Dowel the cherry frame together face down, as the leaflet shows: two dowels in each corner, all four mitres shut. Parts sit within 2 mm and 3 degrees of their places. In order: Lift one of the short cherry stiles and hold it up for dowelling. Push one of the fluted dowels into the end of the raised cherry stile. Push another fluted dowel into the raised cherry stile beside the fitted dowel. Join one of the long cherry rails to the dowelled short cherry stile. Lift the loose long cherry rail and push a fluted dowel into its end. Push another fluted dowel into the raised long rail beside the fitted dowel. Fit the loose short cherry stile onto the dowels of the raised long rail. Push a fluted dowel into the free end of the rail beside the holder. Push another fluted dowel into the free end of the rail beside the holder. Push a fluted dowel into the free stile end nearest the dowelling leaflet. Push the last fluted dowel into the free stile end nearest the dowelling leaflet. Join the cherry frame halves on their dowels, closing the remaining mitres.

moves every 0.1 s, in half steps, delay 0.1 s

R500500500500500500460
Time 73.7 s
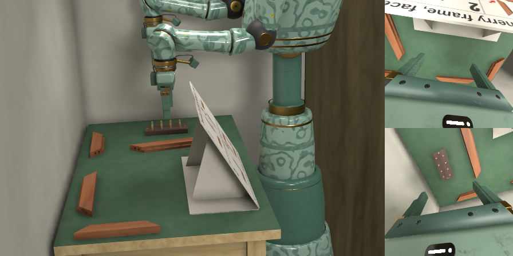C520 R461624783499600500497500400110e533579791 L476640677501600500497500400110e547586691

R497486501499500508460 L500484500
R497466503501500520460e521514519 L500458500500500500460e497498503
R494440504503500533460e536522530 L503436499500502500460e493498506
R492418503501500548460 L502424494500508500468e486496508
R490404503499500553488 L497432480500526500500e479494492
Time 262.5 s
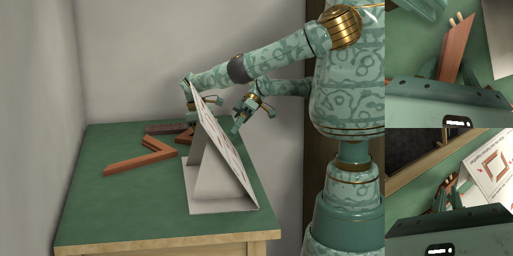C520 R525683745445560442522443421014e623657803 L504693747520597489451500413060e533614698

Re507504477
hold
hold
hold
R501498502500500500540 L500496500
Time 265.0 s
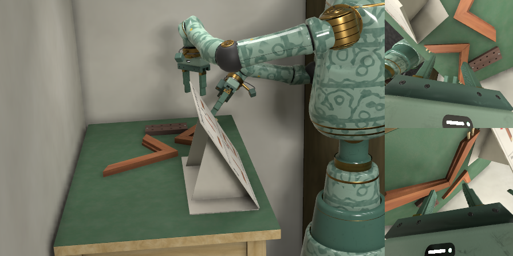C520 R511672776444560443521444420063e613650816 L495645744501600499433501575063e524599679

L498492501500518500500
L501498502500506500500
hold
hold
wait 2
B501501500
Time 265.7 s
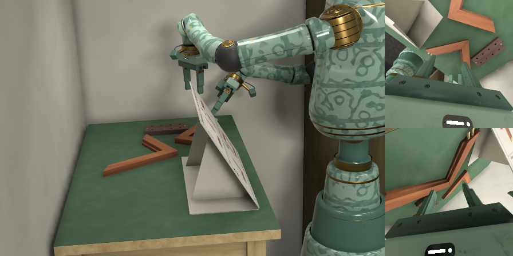C520 R511672776444560443521444420063e613650816 L495643744500600500443500582063e524599679

B503503500
R499500498 B507506499
B510509499
L497500499 B514513499
B517516499
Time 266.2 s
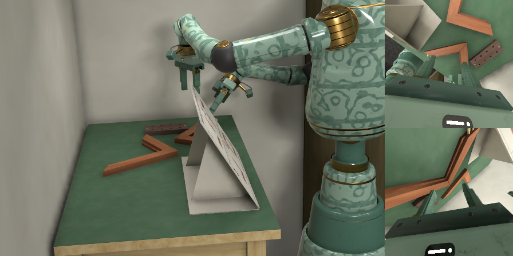C520 R507672774444560443521444420063e609650815 L491643743500600500443501582063e520599678

B519518498
B522520498
B524522498
B525523498
B526524498
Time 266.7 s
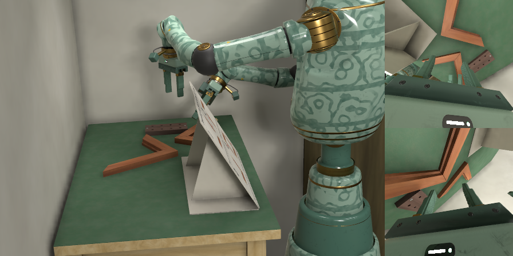C520 R493672769444560443520444420063e596650809 L476643737500600500444501583063e506599672

B527525498
B527525497
B526524497
B525522498
B523521498
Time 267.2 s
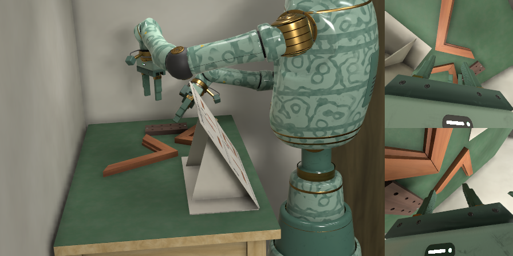C520 R475672762443560444520444420063e579650801 L458643730501600500445501583063e488599665

B521519498
B518517499
B515514499
B512511499
B508508499
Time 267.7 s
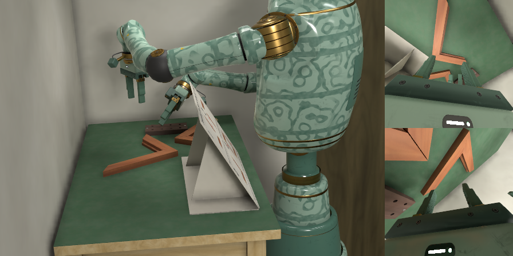C520 R463672757443560444519444420063e567650795 L446643726501600500445500584063e475599660

B505505499
hold
hold
hold
Le498492496
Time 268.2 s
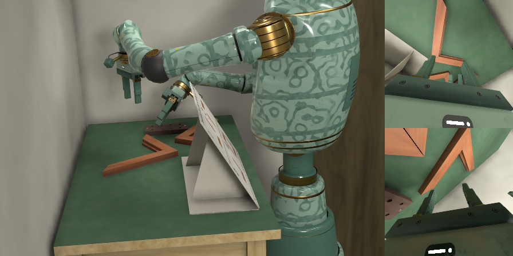C520 R461672756443560444519444420063e564650794 L444643725500600500445501584063e471599659

Le493472494
Le490450489
Le491444491
Le494448496
Le496446497
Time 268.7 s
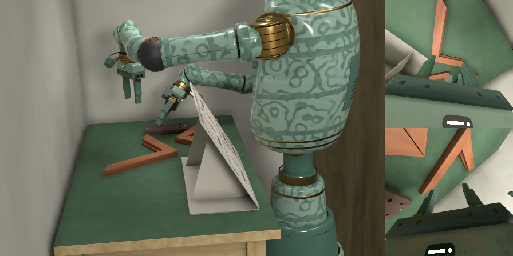C520 R461672756443560444519444420063e564650794 L444643725500600500445501584063e470590658

Le498442501
Le501440506
Le503448507
L499498498
hold
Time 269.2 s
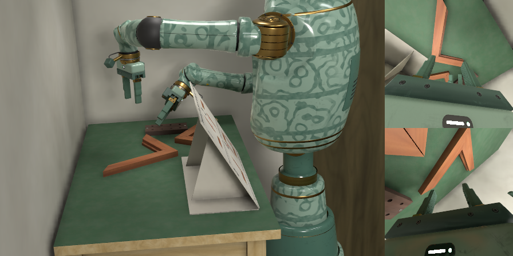C520 R461672756443560444519444420063e564650794 L444643725500600500445500584063e470575659

hold
hold
hold
R499502498512488503500 L496512482
R497506495525476506500 L488530459
R494510492540460510500 L479554441
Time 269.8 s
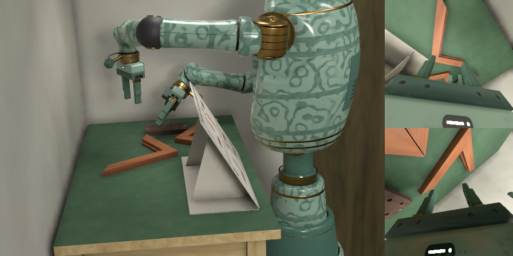C520 R461672756445563445525449418063e561649795 L443645722500600500445501584063e469577655

R493512490555446514500 L476574434e498534454
R494514492562436515500 L477592438
R492514493562432515500 L479598446
R493514494556436511500 L480602457501500502500
R493510494547444507500 L483596468
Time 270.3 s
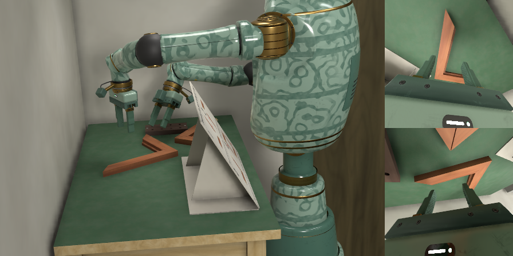C520 R459676754461581456568493427063e550642797 L438665708501600500445501584063e469587647

R496506495535454504500 L491576480
R496504497525462502500 L495552489
R497506495526454499500 L498524496
R497510493534440497500 L500506500
R494510492540424495500e444466460
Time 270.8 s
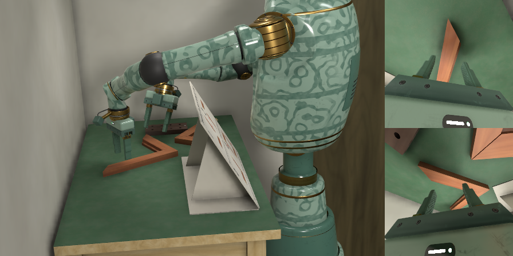C520 R458679753475592471593514466063e539635794 L435683703500600500445500584063e471598647

R492510493540416490500
R494510492535418490500
R494508496531428490500
R496504497523448492500
R497500499515466495500
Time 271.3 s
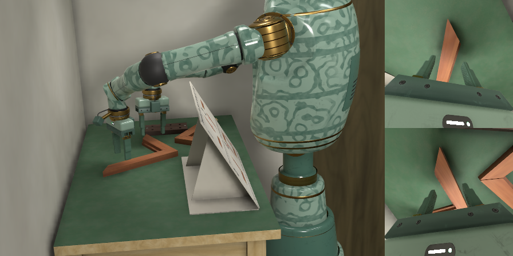C520 R456682751497600493591506541063e525625781 L435683703500600500445500584063e471598647

R500500500507482497500
hold
hold
hold
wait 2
R499520498501502502500 L500522500
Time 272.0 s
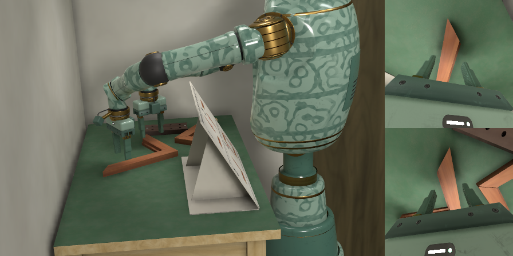C520 R455682751500600500583500555063e522622778 L435683703500600500445500584063e471598647

R500542496 L502542499
R500548496 L502548499
R501540497 L500540500
R502524499 L501524502
hold
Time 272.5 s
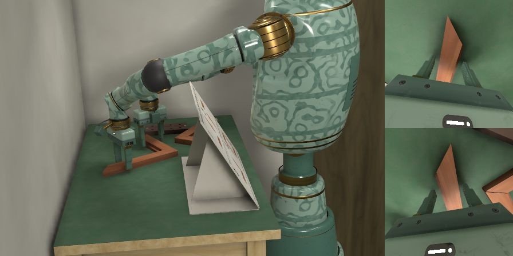C520 R455691750500600500584500554063e522624774 L435693703500600500445500584063e472605650

hold
hold
hold
hold
R501498502500500500460 L500498500500500500460
R501498502500500500460 L500498500500500500460
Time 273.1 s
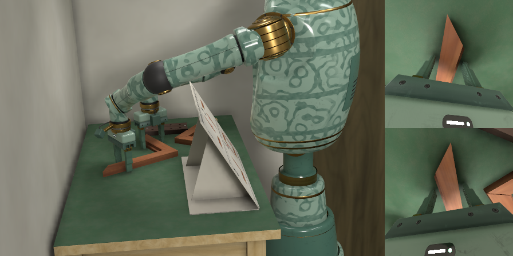C520 R455692750500600500584500554061e523624773 L435694703500600500445500584062e473605650

R500500500500500500460 L500498500500500500460
R500500500500500500490 L502500499500500500490
R500498500500500500490 L502500499500500500490
R502498499500500500490 L502498499500500500490
hold
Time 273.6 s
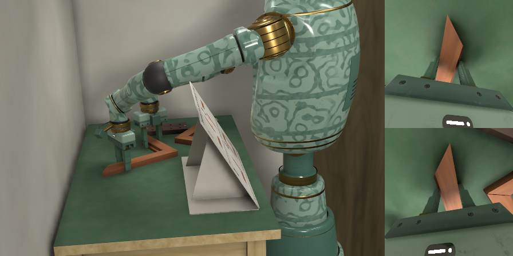C520 R455692751500600500584500554044e522624773 L435694703500600500445500584044e473605651

hold
hold
hold
R500500500
hold
hold
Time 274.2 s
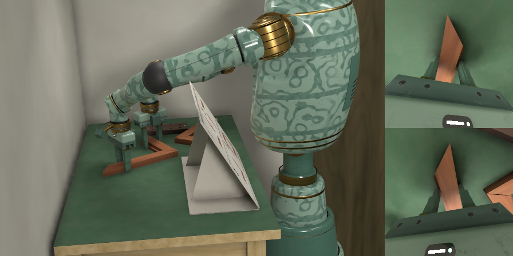C520 R455692750500600500584500554044e522624773 L435693703500600500445500584044e473605650

R500488500 L501490502e496486500
R500476500 L501478502
R500464500 L500464500
R502456499 L502454499
R502446499 L502446499
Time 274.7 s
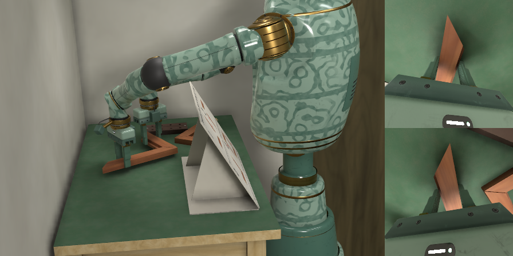C520 R455688750499600500584500555044e522624775 L435689703500600500445500584044e471602649

R502440499 L502440499
R501444502 L502442499
R501452502 L503452501
R503464507500498500500 L505466506
R505476515500496500500 L513478514500498500500
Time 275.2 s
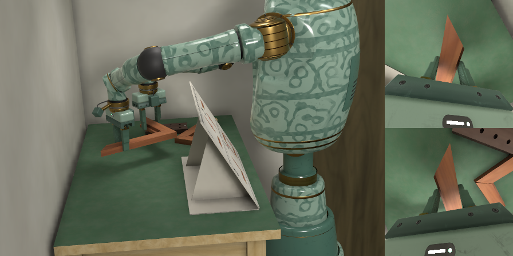C520 R455674751499600500584500554044e522621779 L435675703500600500445500584044e470593645

R509488529499496498500 L521488526500494500500
R514496540499494498500 L528496536499492498500
R519498551500492500500 L535498546499492498500
R522498560500488500500 L541498554500490500500e498490538
R524500570500488500500 L549498561500488500500
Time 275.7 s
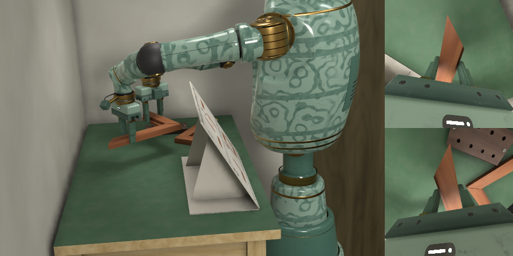C520 R458671759500600501580500559044e525622787 L441672710500600500440500580044e470592649

R527500576500486500500 L552498568500486500500
R528498578499486498500 L554498572502486499500
R528500579499486498500 L556498573502486499500
R528500578500486500500 L555498571500486500500
R527498576500486500500 L554498572500488500500
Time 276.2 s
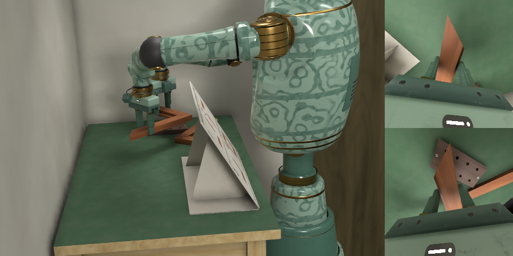C520 R465671780500600500572500570044e533624802 L454672729500600500430500571044e470590663

R524498570500486500500 L551498567502488499500
R521500563500488500500 L548500559502488499500
R518498553500490500500 L539500550502492499500e517496551
R516498543500492500500 L533498542501494497500e517496545
R512498534500496500500 L524498533500496500500e513500533
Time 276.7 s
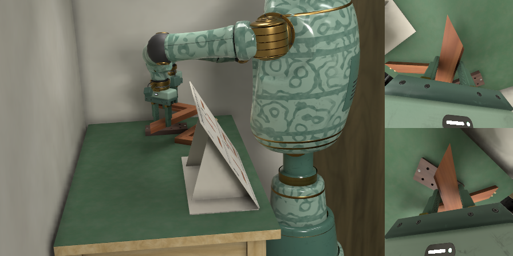C520 R471671798500600500562500578044e542624812 L467672746500600500422500562044e475590679

R508500523500496500500 L519498522500498500500
R505498511 L510498511
hold
hold
L502498499
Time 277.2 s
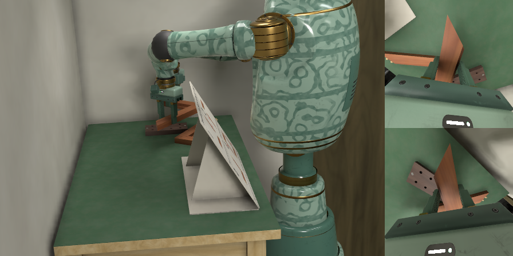C520 R473671803500600500559500581044e544623815 L470672751500600500420500560044e477591684

hold
B495498500
B486495499
L506496499500500500500 B476491499
B466488498
B458485498
